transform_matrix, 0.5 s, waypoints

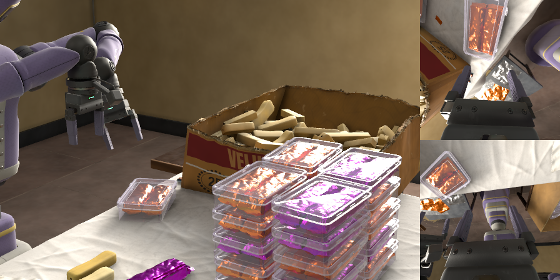R 381 19 975, 0 0 -100, 0 -100 0, 68. L 311 218 895, 39 -5 -92, -83 -44 -33, 68. Camera 1380 -1006 1415, -53 79 -31, 83 55 -1
right matrix: 1.000 -0.001 -0.002 0.381 -0.001 -1.000 -0.002 0.019 -0.002 0.002 -1.000 0.975; gripper: 0.068
left matrix: 0.391 -0.833 0.392 0.311 -0.896 -0.443 -0.046 0.218 0.211 -0.333 -0.919 0.895; gripper: 0.068

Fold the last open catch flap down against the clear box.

done
